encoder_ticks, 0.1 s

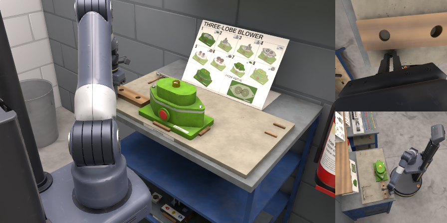R joints -51 51 71 0 58 -146, 399 419 31, 1 1 -100, 30 -96 0, 12. Torso joints 526. Base. Camera -256 -579 685, 59 61 -53, 72 -70 0
1468,2625,2851,2047,2708,385,12,526,0,0,2048

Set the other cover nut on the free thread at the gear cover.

1470,2606,2853,2047,2725,389,0,526,0,0,2048
